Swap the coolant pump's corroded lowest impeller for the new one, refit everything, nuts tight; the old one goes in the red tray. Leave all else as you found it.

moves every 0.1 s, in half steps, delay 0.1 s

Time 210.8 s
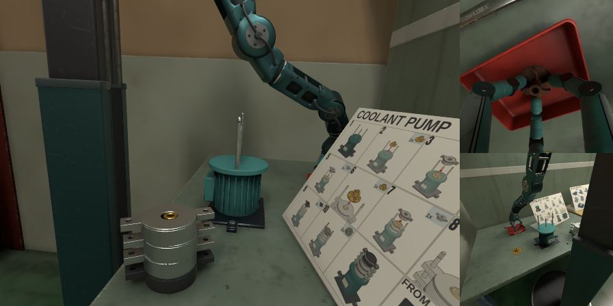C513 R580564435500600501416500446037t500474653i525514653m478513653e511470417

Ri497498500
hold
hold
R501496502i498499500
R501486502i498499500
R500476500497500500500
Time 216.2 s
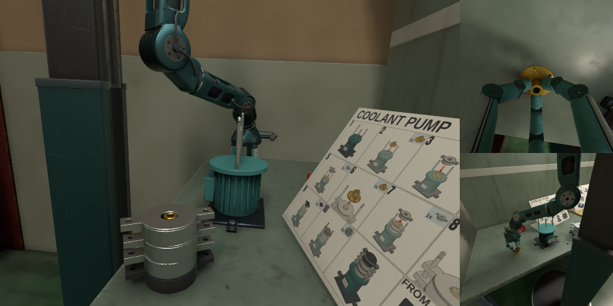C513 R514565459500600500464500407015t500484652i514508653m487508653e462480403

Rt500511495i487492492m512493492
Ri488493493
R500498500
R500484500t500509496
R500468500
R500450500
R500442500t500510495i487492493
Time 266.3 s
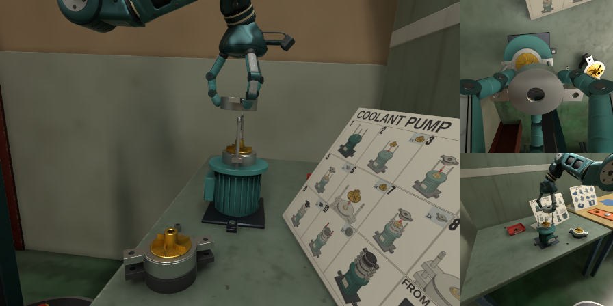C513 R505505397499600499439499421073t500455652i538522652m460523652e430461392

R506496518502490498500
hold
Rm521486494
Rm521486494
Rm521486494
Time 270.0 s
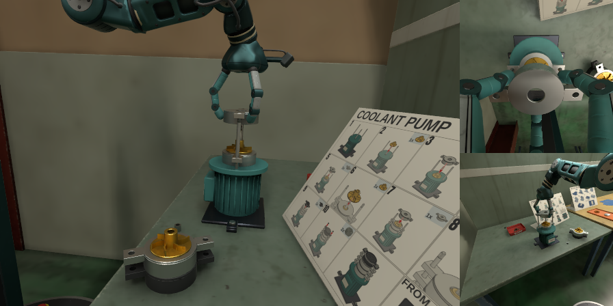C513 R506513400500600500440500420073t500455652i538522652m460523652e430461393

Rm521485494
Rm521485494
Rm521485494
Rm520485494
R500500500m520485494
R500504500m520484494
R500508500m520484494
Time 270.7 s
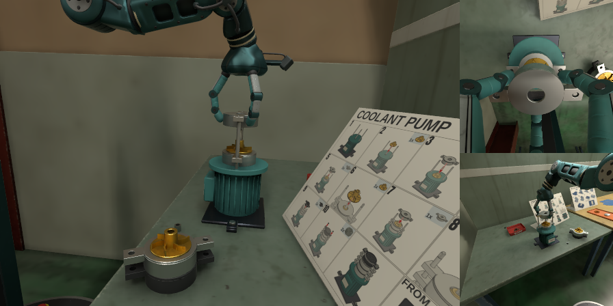C513 R506515400500600500440500420073t500455652i538522652m460523652e430461393

R500508500m520484494
R498506500m520484494
Rm520484494
Rm520484494
Rm520484494
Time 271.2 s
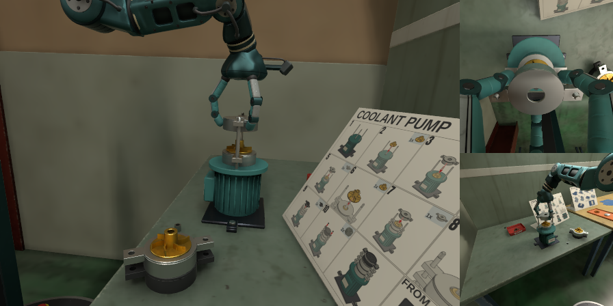C513 R506517400500600500440500420073t500455652i538522652m460523652e430462393

Rm520484494
R500504500m520484494
R500516500m520484494
R498528500m520484494
R498536500m520484494
R500540500m520484494
R500536500m520484494
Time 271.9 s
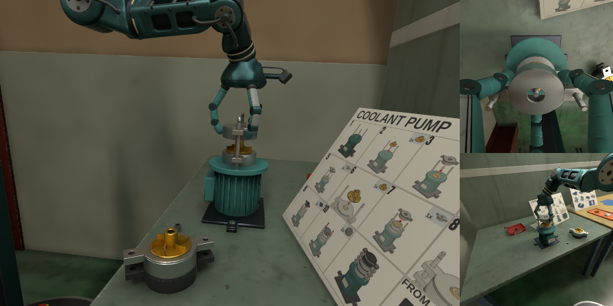C513 R506523400500600500440500420073t500455652i538522652m460523652e430461393

R498526500m520484494
R498518500m520484494
R498510500m520484494
Rm520484494
Rm520484494
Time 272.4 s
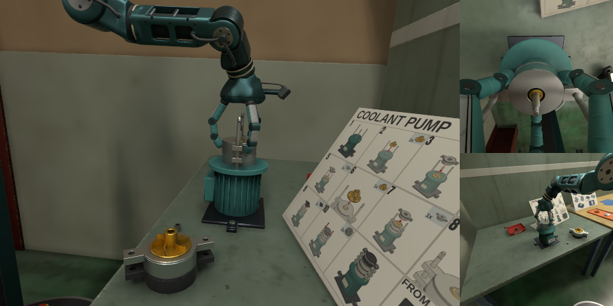C513 R506529400500600500440500420073t500455652i538522652m460523652e430461393

Rm520484494
Rm520484494
R500500500t500509499i489494498m510492498
Rt500500501i500500501m500500501
Rt500499500i501500500m499500500
Rt500499500i501501500m499501500
Rt500498499i502501499m499501499
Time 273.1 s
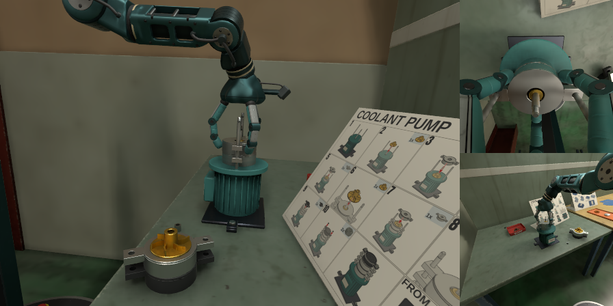C513 R506529400500600500440500420078t500453653i540523652m458524653e431461393

Rt500498500i502501500m498501500
Rt500494500i507504500m494503500
Ri506503500m496503500
Rm498501500
hold
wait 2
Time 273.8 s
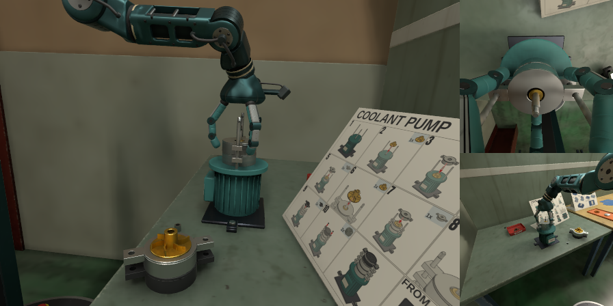C513 R506529400500600500440500420090t500447653i546527652m454527652e431461393

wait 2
R500490500
R500474500
R500454500
R498434500
R498424500
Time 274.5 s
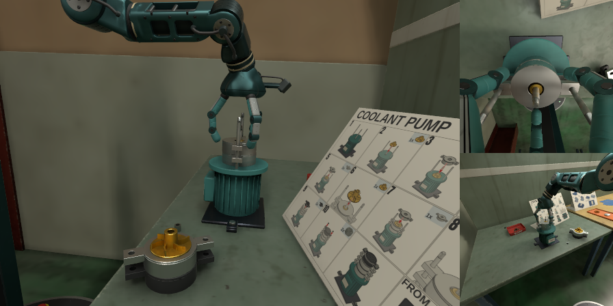C513 R506523400500600500440500420090t500447653i546527652m454527653e430462393

R500422500
R500432500
R500448500
R500470500
hold
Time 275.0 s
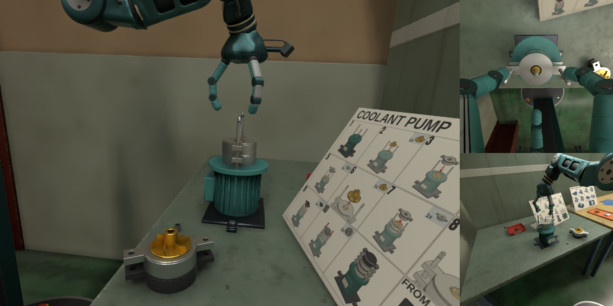C513 R506506400500600500440500420090t500447653i546527652m454527653e431461392

hold
hold
hold
R496496484500508500500t500503500i497498500m502499500
R493492464500518500500t500508500i492496500m507496500
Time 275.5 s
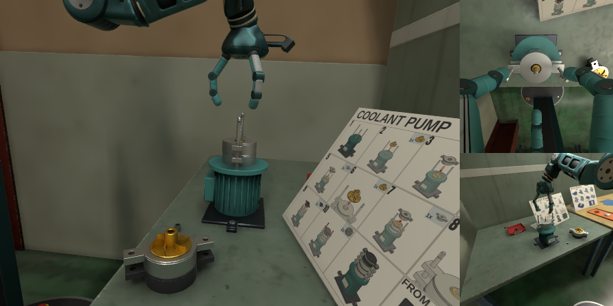C513 R505505399500600500439500421089t500447653i546526652m454526652e431461392

R485492438500530500500t500512500i489494500m510494500
R477494416500540500500t500512500i490494500m510494500
R470508397500548500500t500512500i490494500m510494500
R466526389498554500500t500512500i490494500m511494500
R460550393498554500500t500512500i490494500m511494500
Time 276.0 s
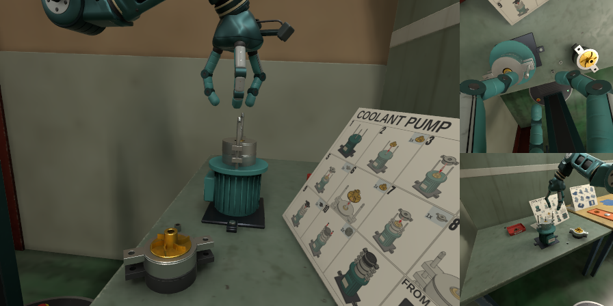C513 R499506376500600500414500449056t500465653i532518652m468519653e423465385

R458566401500552500500i490494500m511494500
R456580411500548500500t500506500i496498500m505497500
R457586417498546500500i496498500m504497500
R457590419498544500500t500504499i497498499m504498499
R459588421498542500500t500508497i490494496m510494496
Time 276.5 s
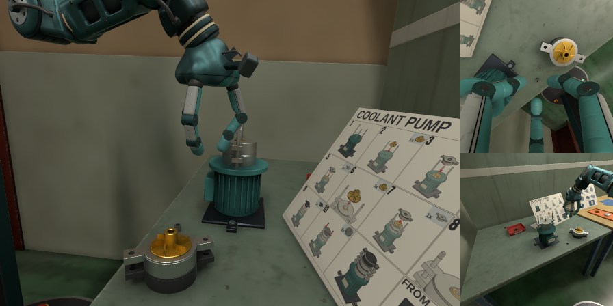C513 R488526353500600501400500491035t500475653i523513652m478513653e412471381

R463578431498538500500t500502499i499499499m502499499
R469564443498532498500t500498501i501501501m498501501
R479546460498522498500
R486530474498514500500
R494514486
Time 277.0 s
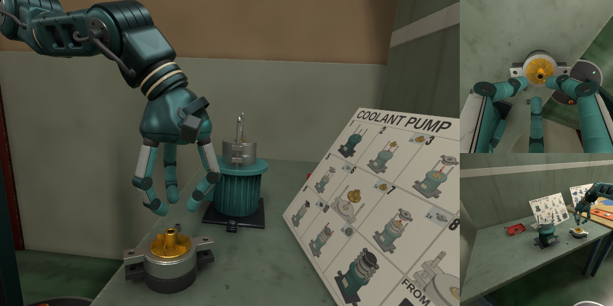C513 R480541339500600500401500516032t500475653i521512652m479512652e409471377

hold
hold
hold
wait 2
R496512504
R492524508
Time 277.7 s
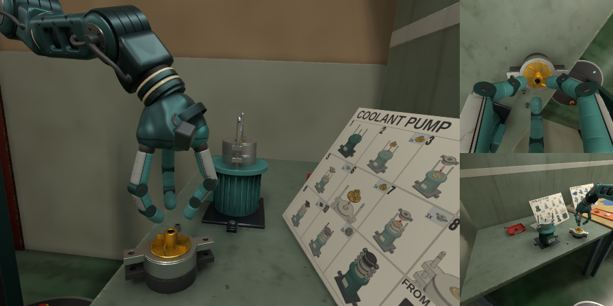C513 R480543339500600500401500517033t500475653i521512652m479512653e409471377

R492534508
R496538504
R498534502
R500524500
R500512500
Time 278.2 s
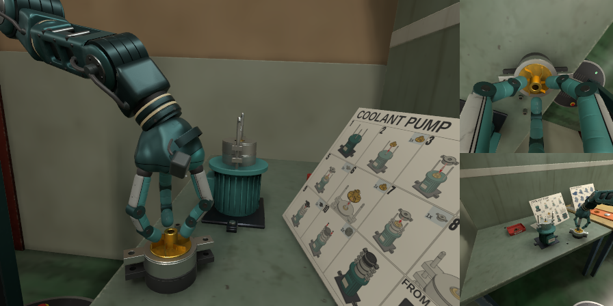C513 R479551340500600500401500517033t500475653i521512652m479512653e409471377

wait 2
R500500500
hold
Rt500503500i498499500m503498500
Rt500505500i496498500m505497500
Rt500505500
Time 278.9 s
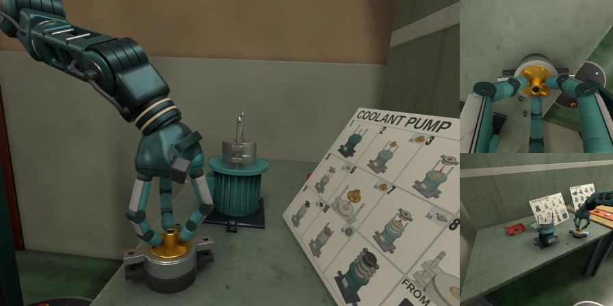C513 R479552340500600500401500517031t500477653i521512652m480512653e410471377

Rt500505500i496498500m505497500
Rt500505500i496498500m505497500
Rt500505500i496498500m505497500
Rt500501500i496498500m505497500
Ri496498500m501499499
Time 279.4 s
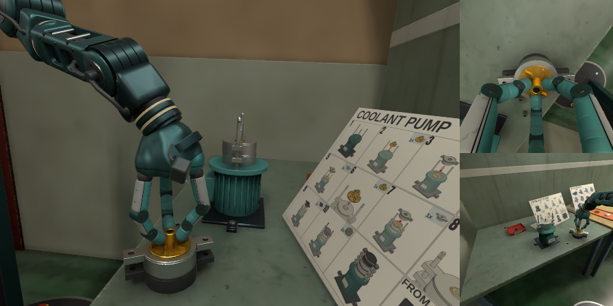C513 R479552340500600500401500517017t500483653i515509653m486508653e410471377

Rt500504498i497498498m505497497
Rt500510496i491495495m510494494
Rt500514494i487492492m515491491
Rt500511495i489494494m512493493
R500496500
R500480502m512493494
R504460506500496500500
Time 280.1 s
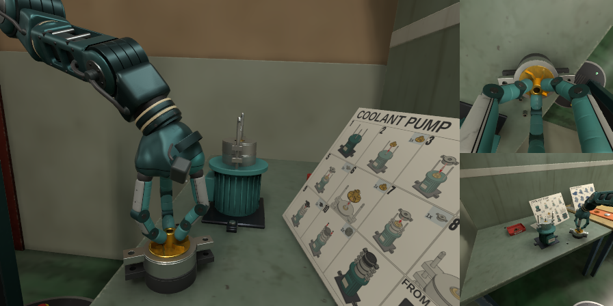C513 R479550340500600500401500517014t500485652i514508652m487507652e409471377

R514436518500488500500
R521416530500482500500i489493494m513492493
R527400540500476500500t500511495i487492493m514491492
R531392547502472500500t500513494i485491492m516490491
R533388549502470500500t500513493i485491491m517490490
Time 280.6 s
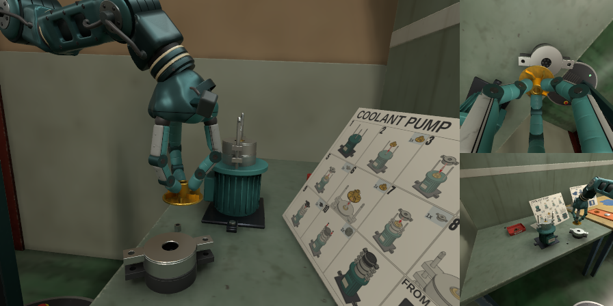C513 R484528348501600499400501500014t500485652i514508652m487507652e409472380

R535390555500468502500m516490490
R537402569500462502500
R541416585502454502500
R542440601502446500500
R544460611502442500500
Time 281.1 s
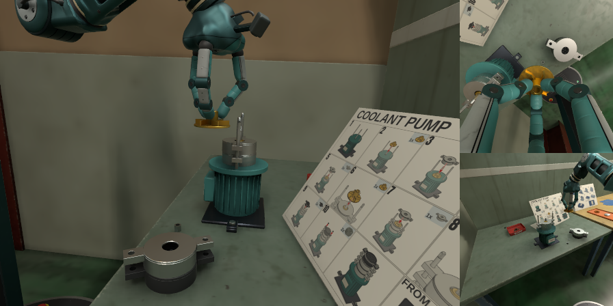C513 R494505367500600499407500463014t500485652i514508652m487507652e419468383

R542480617502440500500
R540492615500442500500
R532498601500448500500
R527498582502458500500
R519498558502470500500
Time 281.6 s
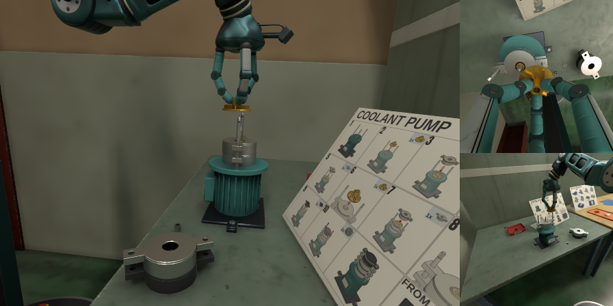C513 R504503395500600499435499424014t500485652i514508652m487507652e429462391

R511500536502480500500
R506500516
hold
hold
R498498500
hold
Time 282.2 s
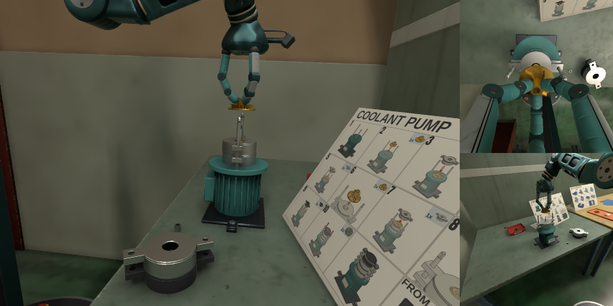C513 R506503400500600500442500418014t500485652i514508652m487507652e431460392

R500502500
R500516500
R498530500
R498540500502500498500
R498538500
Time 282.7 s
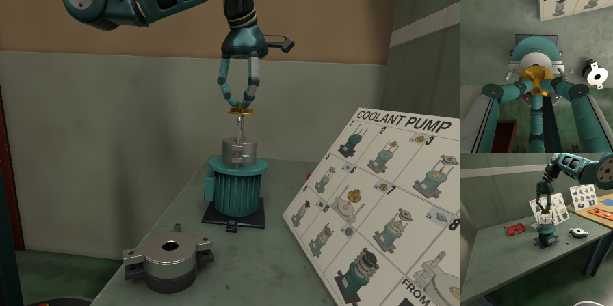C513 R505507400500600500442500418014t500485652i514508652m487507652e430461392

R500530500
R500520500
R500512500
hold
hold
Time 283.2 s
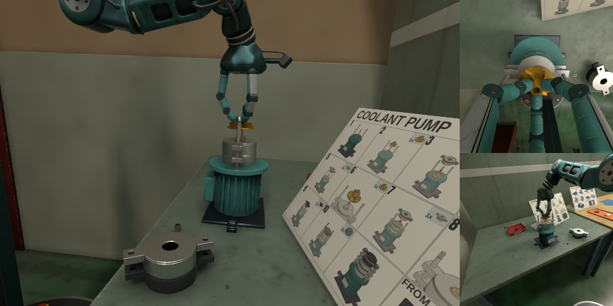C513 R505514400501600501442501418014t500485652i514508652m487507652e429462392

hold
R498508500
R498520500
R500526500
R500526500
R500520500
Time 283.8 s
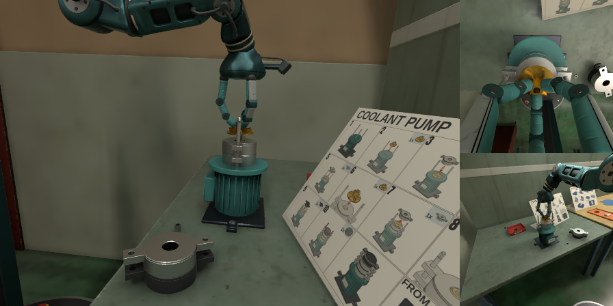C513 R505518400501600501442501418014t500485652i514508652m487507652e429462392

R498514500
R498508500
hold
hold
Rt500510496i488493494m512492493
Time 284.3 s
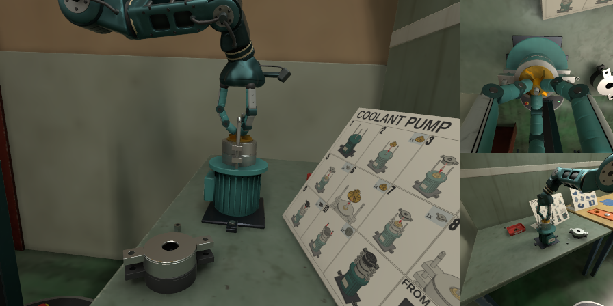C513 R505520400501600501442501418014t500485652i514508652m488507652e429462392

Rt500503499i496498498m504497498
Rt500499500i501500500m499500500
Ri501501500m499501500
Rt500499500i501501500m498501500
Rt500498500i502501500m498501500
Rt500495500i505503500m494504500
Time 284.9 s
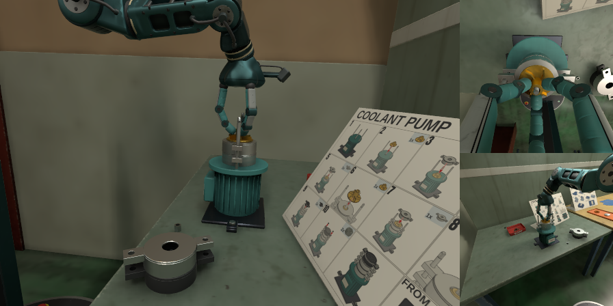C513 R505521400501600501442501418019t500482653i516509652m486508653e429462392

Rt500490499i508505500m492505500
Rt500493499i506503500
Rt500496500
hold
hold
hold
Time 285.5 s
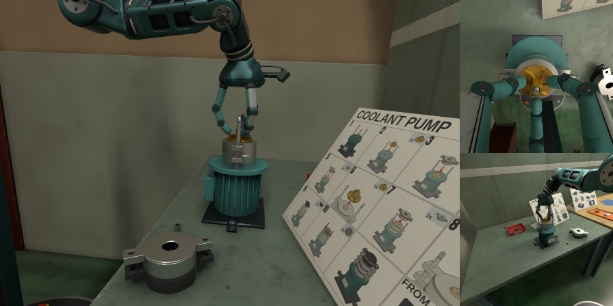C513 R505521400501600501442501418036t500474653i523513652m478513653e429462392

hold
R500496500
R500488500
R500478500498500502500
R500470500
R500462500
R500454500
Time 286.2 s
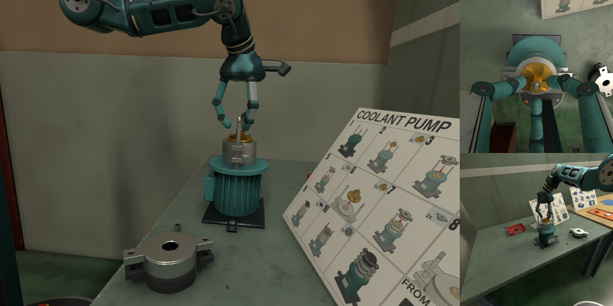C513 R505515400500600500442500418036t500474653i523513652m477513653e429462393

R500448500
R500456500
R500470500
R500486500
hold
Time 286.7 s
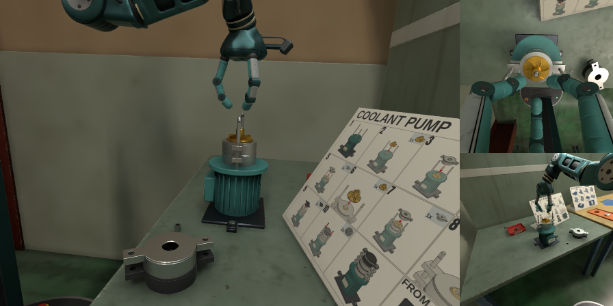C513 R505505400500600500442500418036t500474653i523513652m477513653e431461392

R500500500
hold
R500500498t500497500i502501500m497501500
R496500484500506500500t500492500i507504500m493504500
R491500466500516500500t500487500i512507500m488507500
R483500444500526500500t500484500i515509500m485509500
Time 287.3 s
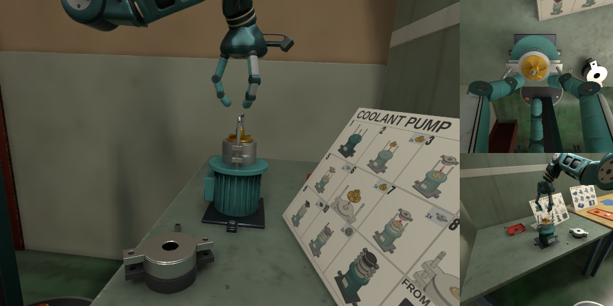C513 R504505397500600500438500421049t500466653i528516652m472516653e430462391

R477500424500536500500t500482500i516509500m484509500
R470500405500546500500t500485500i513508500m487508500
R466502391500552500500
R464512387498554500500
R464528389498552500500
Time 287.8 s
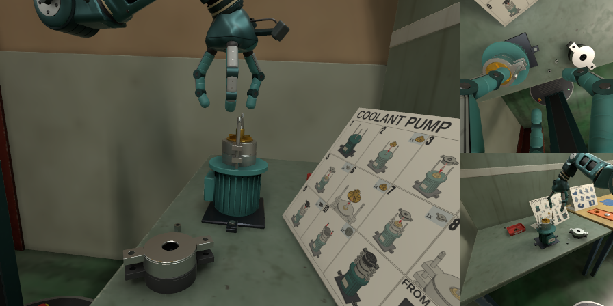C513 R496506372500600500412500453089t500447653i545526652m455526653e421467384

R464548399500548500500
R464566411500544500500
R465584425498538502500
R467598437498534500500
R469604447498530500500
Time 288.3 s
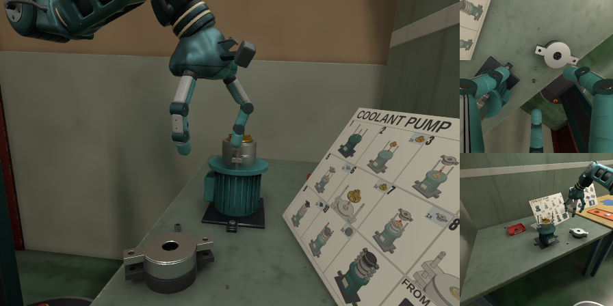C513 R487524349500600501401500490089t500446653i546526652m454526653e412470379

R471604455498526500500
R475592462498522500500
R479578468498518498500
R486554476498512498500
R490536486498508500500
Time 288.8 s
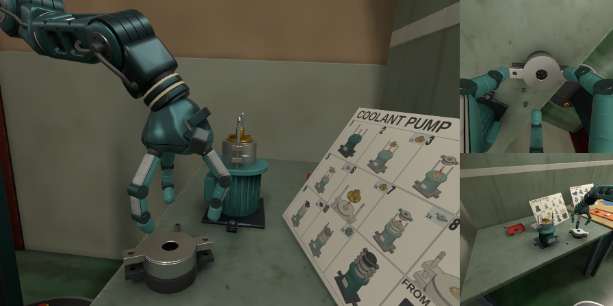C513 R481546340500600500400500509089t500446653i546526652m454526653e410470376

R496516492
R498506498
hold
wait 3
R502500502
hold
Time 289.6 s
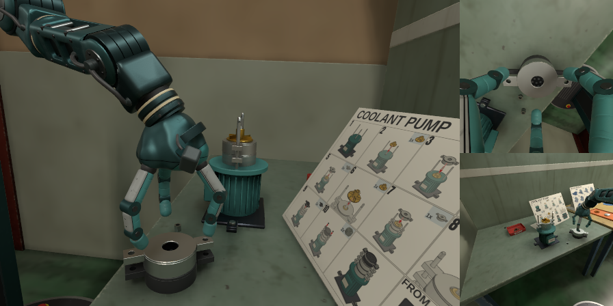C513 R480548339500600500401500510089t500446653i546526652m454526653e411470376

hold
hold
R496514504502504500500
R490532506
R492542506500504500500
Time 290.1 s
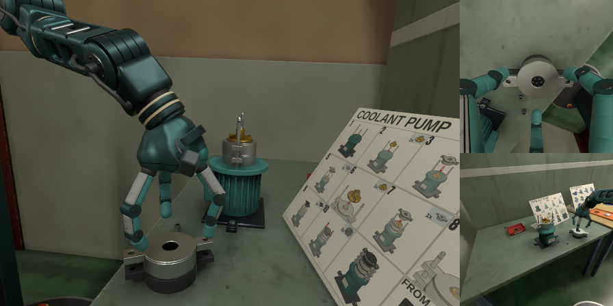C513 R479552340500600500401500512089t500446653i546526652m454526653e411470376

R496544502
R498540502
R500532500
R500518500
hold
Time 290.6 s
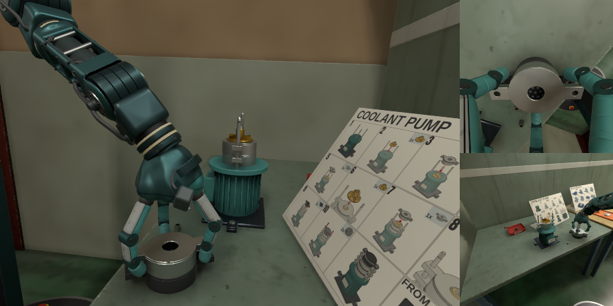C513 R479561340500600500401500513089t500446653i546526652m454526653e415466373

hold
hold
hold
Rt500503500i498499500m502499500
Rt500505500i496497500m504498500
hold
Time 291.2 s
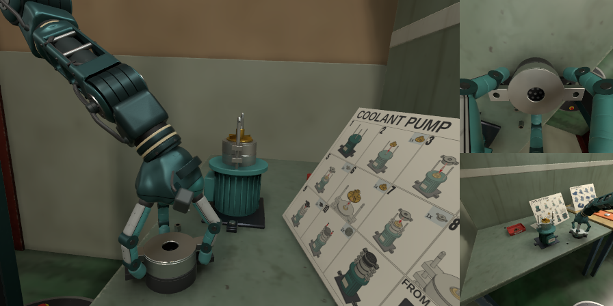C513 R479561340500600500401500513086t500449653i544526652m456526653e415467373

Rt500505500i496497500m504498500
Rt500505500i496498500m504497500
Rt500505500i496497500m504497500
Rt500501500i496497500m501500500
Rt500502500i499499500m502499500
Rt500508498i491495498m510494498
Rt500515497i483490496m518489496
R502498500t500519495i478487493m523486493
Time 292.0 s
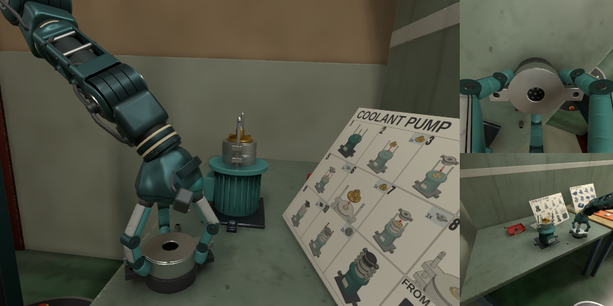C513 R479561340500600500401500513074t500455652i539522652m460523653e415467373

R502482502t500518496
R504460504500498498500i479488494
R508432508500494498500
R510408514500490500500
R514388520500488500500
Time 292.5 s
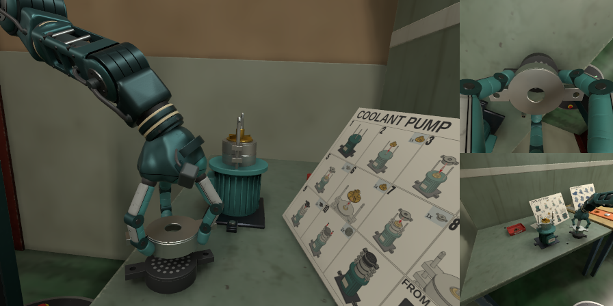C513 R480548342500600500400500509073t500455652i538522652m460523652e409471377

R516382522500486500500
R520378524500484500500
R522380528500482502500
R525382540502478502500
R529394557502470500500
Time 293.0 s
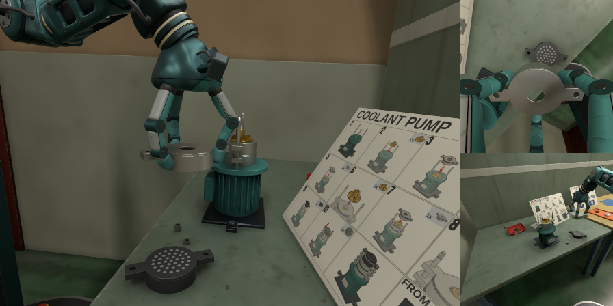C513 R485518349500600500400500494073t500455652i538522652m460523652e410471380

R537418579500458500500
R542440599500448500500
R546466609500444502500
R546484613502442500500
R544494615502442500500
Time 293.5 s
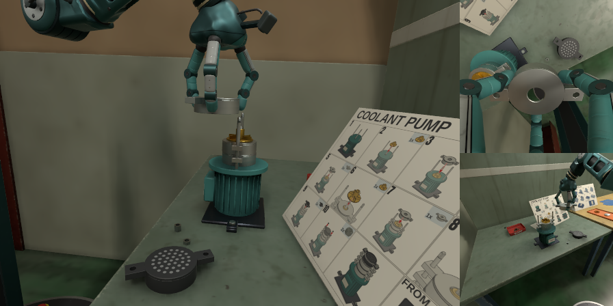C513 R496505374500600500413500451073t500455652i538522652m460523652e420467385

R542496611502444500500
R536496597500452500500
R529496579502460498500
R521498556502472498500
R513496534502482500500
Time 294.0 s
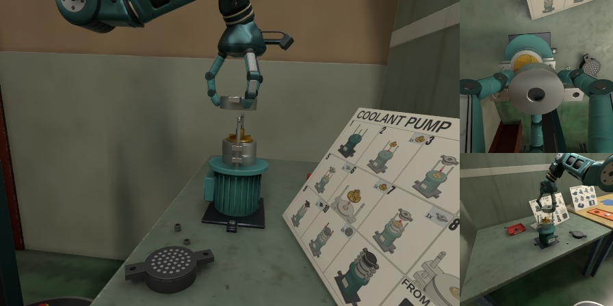C513 R505505397500600500439500420073t500455652i538522652m460523652e430461391

R506496516
hold
R498498500500500498500
hold
hold
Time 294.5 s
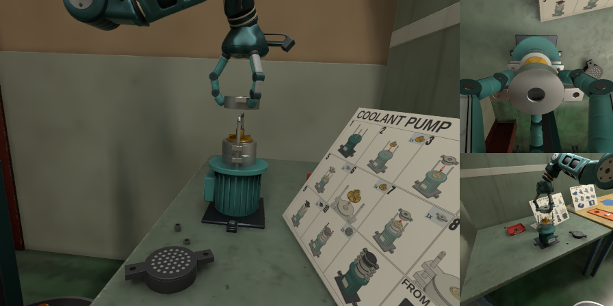C513 R506505399500600500442500418073t500455652i538522652m460523652e431461392

R500512502
R500526502
R500534502500502500500
R500530500
R500526500
